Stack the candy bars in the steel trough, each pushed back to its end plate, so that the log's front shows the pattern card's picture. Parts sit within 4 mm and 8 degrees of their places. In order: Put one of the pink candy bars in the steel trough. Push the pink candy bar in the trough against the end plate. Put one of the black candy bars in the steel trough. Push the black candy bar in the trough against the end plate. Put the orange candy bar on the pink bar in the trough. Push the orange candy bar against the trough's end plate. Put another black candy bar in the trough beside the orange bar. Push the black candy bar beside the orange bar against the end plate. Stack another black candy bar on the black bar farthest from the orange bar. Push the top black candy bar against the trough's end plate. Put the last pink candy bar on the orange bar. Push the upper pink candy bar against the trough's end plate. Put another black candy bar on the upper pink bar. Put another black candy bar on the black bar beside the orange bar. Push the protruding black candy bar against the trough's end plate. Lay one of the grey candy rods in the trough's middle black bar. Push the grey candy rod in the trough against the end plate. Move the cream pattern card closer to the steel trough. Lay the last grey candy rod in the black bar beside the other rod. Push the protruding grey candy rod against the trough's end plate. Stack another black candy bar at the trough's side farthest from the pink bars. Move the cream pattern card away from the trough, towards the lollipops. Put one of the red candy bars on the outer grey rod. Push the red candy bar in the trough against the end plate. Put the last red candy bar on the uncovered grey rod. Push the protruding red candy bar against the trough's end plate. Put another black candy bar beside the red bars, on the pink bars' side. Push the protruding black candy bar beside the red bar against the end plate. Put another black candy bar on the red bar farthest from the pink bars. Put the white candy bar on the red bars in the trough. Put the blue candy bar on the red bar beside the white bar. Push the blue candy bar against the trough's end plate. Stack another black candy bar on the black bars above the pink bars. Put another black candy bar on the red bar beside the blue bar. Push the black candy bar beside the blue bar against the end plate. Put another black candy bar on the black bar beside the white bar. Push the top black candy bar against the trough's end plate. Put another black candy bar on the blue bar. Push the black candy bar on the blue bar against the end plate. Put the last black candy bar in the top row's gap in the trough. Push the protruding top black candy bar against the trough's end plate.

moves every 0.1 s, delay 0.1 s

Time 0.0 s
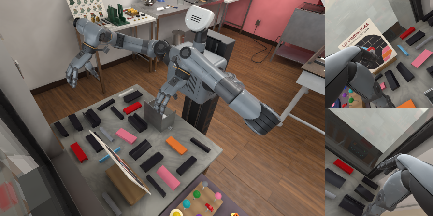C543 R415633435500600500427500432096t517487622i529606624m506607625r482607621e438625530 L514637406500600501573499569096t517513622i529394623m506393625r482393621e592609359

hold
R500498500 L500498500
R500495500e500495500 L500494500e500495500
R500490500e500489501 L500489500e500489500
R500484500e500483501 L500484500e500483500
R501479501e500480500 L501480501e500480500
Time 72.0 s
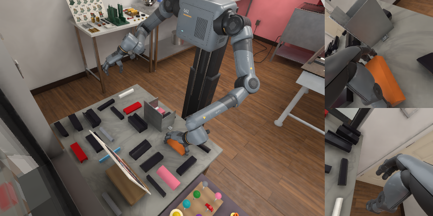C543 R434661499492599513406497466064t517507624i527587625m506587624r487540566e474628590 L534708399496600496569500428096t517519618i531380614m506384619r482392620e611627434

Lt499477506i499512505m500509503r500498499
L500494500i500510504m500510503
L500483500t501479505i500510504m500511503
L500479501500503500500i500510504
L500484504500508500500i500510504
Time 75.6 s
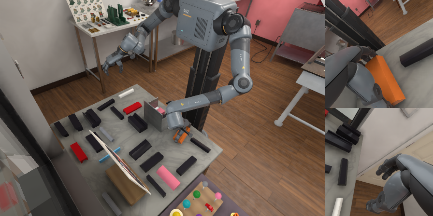C543 R434661499492599513406497466064t517507624i527587625m506587624r487540566e474628590 L540707419496600503448500415096t517516619i530384616m506384620r482388619e600625430

L501503500499500501500
L500505500
L500505500t501481504i500510504m499512502
L500499500
hold
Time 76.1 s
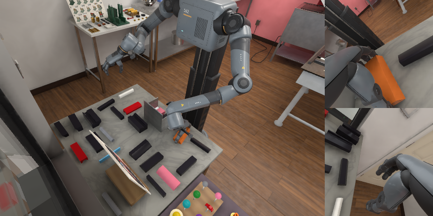C543 R434661499492599513406497466064t517507624i527587625m506587624r487540566e474627590 L541708419495600502448499415096t517516619i530384616m506385620r482388619e600625430

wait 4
Lt500483504i500508503m499510502
L500500500t500493502i500503501m500504501
Lt500501500i500499500m500499500
Lt500501499i500499499m500499499r500499499
Lt500502500i500498499m500498499r500497498
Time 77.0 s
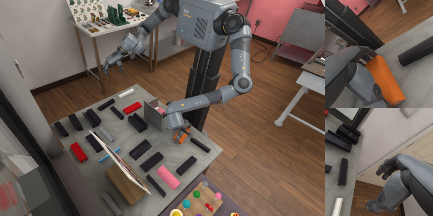C543 R434661499492599513406497466064t517507624i527587625m506587624r487540566e474628590 L541708419495600502448499415096t517517619i530383616m506384620r482388619e601625430

Lt500502500i500498498m500498498r500496498
Lt500505499i501495496m500495496r499494497
Lt500509495i501493494m500493494r499493495
Lt500509494i501494496r499494495
Li500498499r499494494
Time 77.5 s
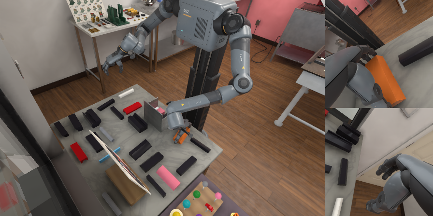C543 R434661499492599513406497466064t517507624i527587625m506587624r487540566e474628590 L540708419495600502448499415096t517523617i531378612m506379615r481382615e601625430

Lt500506495i500501502
Lt500502497
Lt500502498i500501501
Lr500499500
L500499500
L500492500
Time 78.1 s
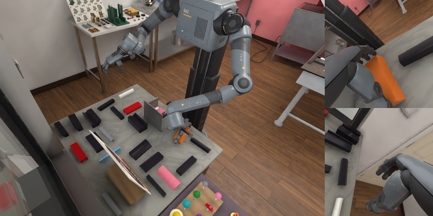C543 R434661499492599513406497466064t517507624i527587625m506587624r487540566e474628590 L541708419495600502448499415096t517531611i531376612m506375613r480375609e601625430

L500482500
L501476501
L500475501
L500483500
L500493500
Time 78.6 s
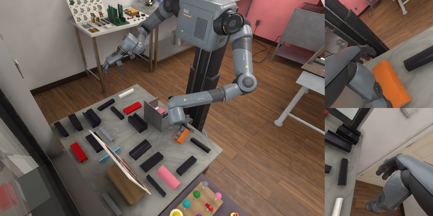C543 R434661499492599513406497466064t517507624i527587625m506587624r487540566e474628590 L541698419495600502448499415096t517531610i531376612m506375613r480375609e604622428

hold
hold
L502500496501497500500
L505500492501492500500
L506500492500488500500
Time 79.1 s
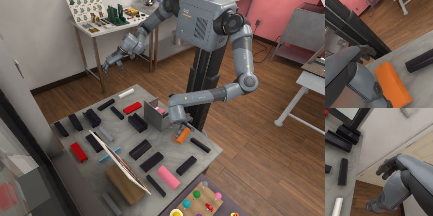C543 R434661499492599513406497466064t517507624i527587625m506587624r487540566e474628590 L541697418495600502449499414096t517531610i531376612m506375613r480375609e605622428

L506500494500486500500
L505499495500484500500
L504499496500482500500
L503499497500482500500
L503500498500481500500
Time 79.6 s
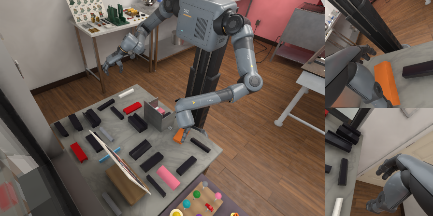C543 R434661499492599513406497466064t517507624i527587625m506587624r487540566e474628590 L544696415495600501475500403096t517531610i531376612m506375613r480375609e611621429

L502500499500481500500
L502500499500482500500
L501500499500482501500
L501500500500482501500
L501500501500482500500
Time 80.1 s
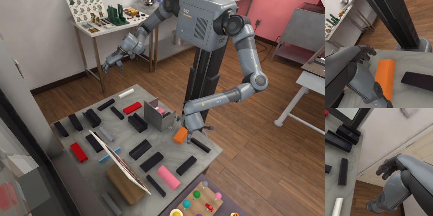C543 R434661499492599513406497466064t517507624i527587625m506587624r487540566e474628590 L545697414495600499512500401096t517531610i531376612m506375613r480375609e618622432

L500500501500481500500
L499499501500481500500
L500499501500482500500
L500500501500482501500
L499500501500482501500
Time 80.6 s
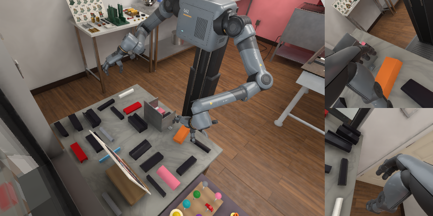C543 R434661499492599513406497466064t517507624i527587625m506587624r487540566e474628590 L545696414496600497546500411096t517531610i531376612m506375613r480375609e626623436

L499500501500482500500
L499500502500481500500
L499500502500481501500
L499500503500482501500
L498500502500482500500
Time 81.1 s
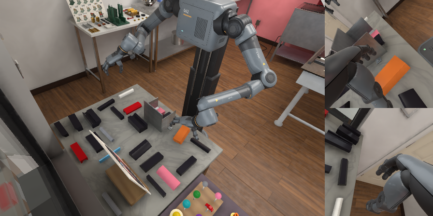C543 R434661499492599513406497466064t517507624i527587625m506587624r487540566e474628590 L544696415496600496575500433096t517531610i531376612m506375613r480375609e634624442

L498500502500482500500
L499500502499482500500
L499500502499482500500
L498500503500481501500
L498500503500481501500
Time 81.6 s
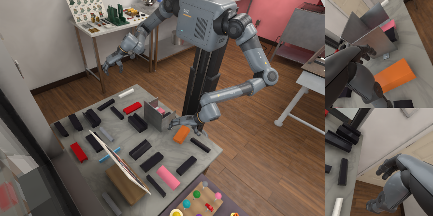C543 R434661499492599513406497466064t517507624i527587625m506587624r487540566e474628590 L544696416498600495593500463096t517531610i531376612m506375613r480375609e639625450

L499500502500482500500
L498500502500482500500
L498501502500481500500
L499501503499481500500
L499501503499482500500
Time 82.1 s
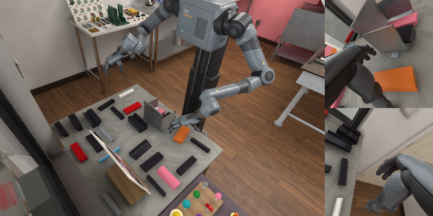C543 R434661499492599513406497466064t517507624i527587625m506587624r487540566e474628590 L543696417500600495600500499096t517531610i531376612m506375613r480375609e641631461

L498500502500482500500
L498500502500482500500
L499501502499482500500
L499501502499481500500
L499501502500481500500
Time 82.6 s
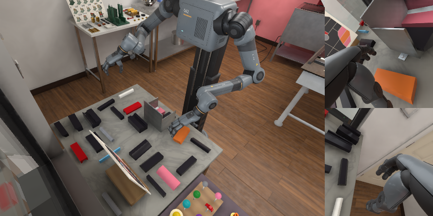C543 R434661499492599513406497466064t517507624i527587625m506587624r487540566e474628590 L542697418501600495594500534096t517531610i531376612m506375613r480375609e637638476

L499501502500482500500
L499501502500482500500
L499501502499482500500
L499501502499482500500e487505517
L499501502500483500500e494502506
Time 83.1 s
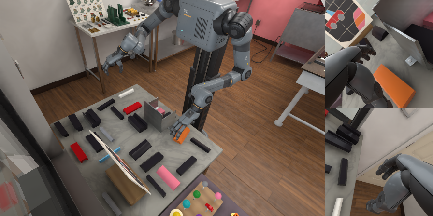C543 R434661499492599513406497466064t517507624i527587625m506587624r487540566e474628590 L542697419503600496576501566096t517531610i531376612m506375613r480375609e627644493

L500501501500484500500e495501503
L500501500500486500500e496501501
L500500500500488500500e498501498
L499500501500493500500
hold
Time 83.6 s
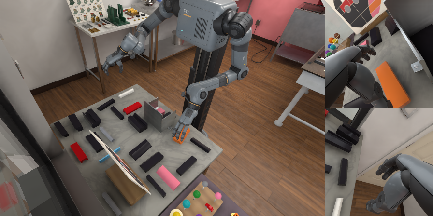C543 R434661499492599513406497466064t517507624i527587625m506587624r487540566e474628590 L541697419504600497553500585096t517531610i531376612m506375613r480375609e624645494

L500500500
hold
hold
hold
L501508500500500499500
L502517500500499499500
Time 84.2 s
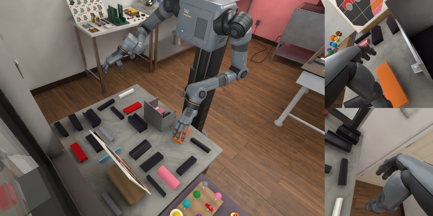C543 R434661499492599513406497466064t517507624i527587625m506587624r487540566e474628590 L541698420504600497552500585096t517531610i531376612m506375613r480375609e624645495

L502520500
L502519500t500499502i500503502m500502502r500503502e504499494
L501515501t500495505i499505504m500504504r501505504e505499492
L501511501m500505504r501505504
L501506502t500496503i500504503m500505504r501505504
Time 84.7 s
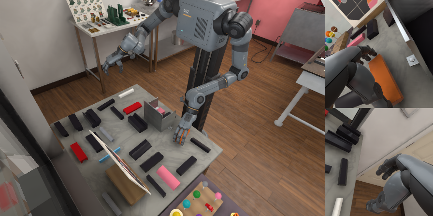C543 R434661499492599513406497466064t517507624i527587625m506587624r487540566e474628590 L542708420505600497551500586096t517528614i531379614m506378615r480378612e625645493

Li500501500m500506504r501505504
L500501501t500498501i500500499m500505504r501506504
Lt499500500i500499499m500506503r501506504
Lt500501499i500501501m500501499r500503502
Lt499494503i500506504m500502500
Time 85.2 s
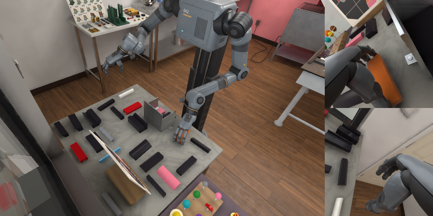C543 R434661499492599513406497466064t517507624i527587625m506587624r487540566e474628590 L542709420505600497551500586096t517525616i531380614m506385620r481386618e624645493

Lt500485506i499511505m500504500
Lt500477508i499515506m500509503r500503501
Li499512505
hold
Lt501481506i499512504m500509502
Li499512504
Li499512504
hold
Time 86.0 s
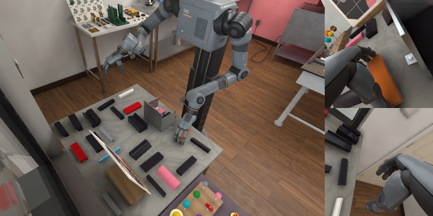C543 R434661499492599513406497466064t517507624i527587625m506587624r487540566e474628590 L542708420505600497551500586096t516520618i530386618m506386620r482390619e624645493

L500498500
L500488500
L500476500
L499465502500503500500
L497458505500506500500
L491455512500506500500
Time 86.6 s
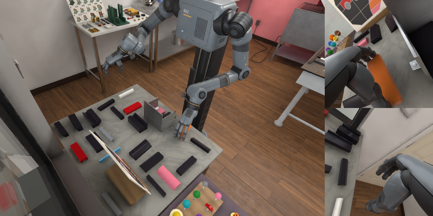C543 R434661499492599513406497466064t517507624i527587625m506587624r487540566e474628590 L542697421505600497554500584096t516520618i530386618m506386620r482390619e626644493

L485455521500506500500
L479463530500506500500
L475472538500505500500e491503504
L472485542500505500500
L470497544500505500500e489504502
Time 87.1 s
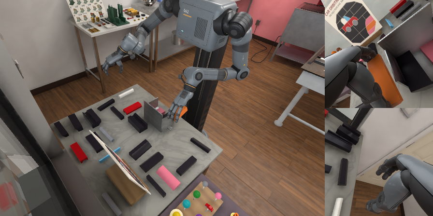C543 R434661499492599513406497466064t517507624i527587625m506587624r487540566e474628590 L532677436504600496563501578096t516520618i530386618m506386620r482390619e625645494

L470510543500505500500e492503494
L473519540501505500500e491503495
L476526533501505500500e490503497
L478531527501505500500e491503493
L483531517501504501500t502481506i499511504e493503492
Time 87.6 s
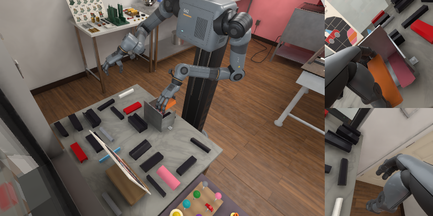C543 R434661499492599513406497466064t517507624i527587625m506587624r487540566e474627590 L516686457504600496570500572096t516520618i530386618m506386620r482390619e620647493

L490528507501504501500
L496516502
L499504500
hold
hold
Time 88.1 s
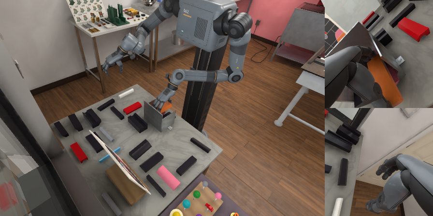C543 R434661498492599513406497466064t517507624i527587625m506587624r487540566e474628590 L512696461504600497573500568096t517520618i530386618m506386620r482390619e618648490

L496504501499500500500
L492510502498500499500e492502491
L491510502e492502486
L494508501e494501489
L497506501e497501494
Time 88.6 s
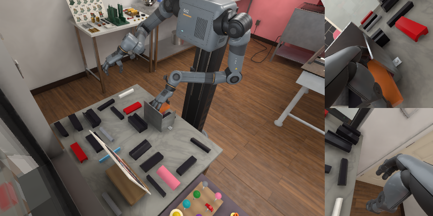C543 R434661499492599513406497466064t517507624i527587625m506587624r487540566e474627590 L509700461504600495573500569096t517520618i530386618m506386620r482390619e615648487

L499503501
L500501501
hold
hold
Lt500487505i500509504m499506502
L500500500t500496502i500503502m500502501
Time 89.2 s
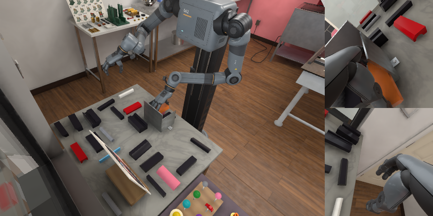C543 R434661499492599513406497466064t517507624i527587625m506587624r487540566e474628590 L508701462504600495573500569096t517520618i530386618m506386620r482390619e614648486

Lt500501500i500500499m500499500r500499500
Lt500501500i500499499m500499499r500498499
Lt500501499i500498498m500498498r500497498
Lt500501499i500498498m500498497r500497498
Lt500502498i500498498m500498498
